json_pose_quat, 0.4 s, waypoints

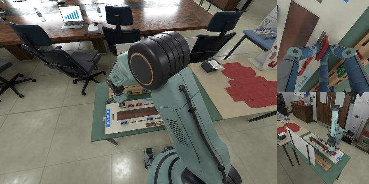R 385 302 59, -1 0 -100, 100 9 -1, 3, tips 0 -12 146, 7 6 144, -4 6 144. Base. Camera 43 205 719, 55 -4 -83, -7 -100 0
{"arm": {"position": [0.385, 0.302, 0.059], "rotation": [0.005, -0.676, -0.737, 0.004], "gripper": 0.003, "thumb": [0.000, -0.012, 0.146], "index": [0.007, 0.006, 0.144], "middle": [-0.004, 0.006, 0.144]}, "base": [0.000, 0.000, 0.000]}

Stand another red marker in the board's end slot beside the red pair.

{"arm": {"position": [0.380, 0.299, 0.047], "rotation": [0.007, -0.676, -0.737, 0.004], "gripper": 0.010, "thumb": [0.000, 0.009, 0.134], "index": [-0.012, -0.007, 0.129], "middle": [0.016, -0.009, 0.127]}}
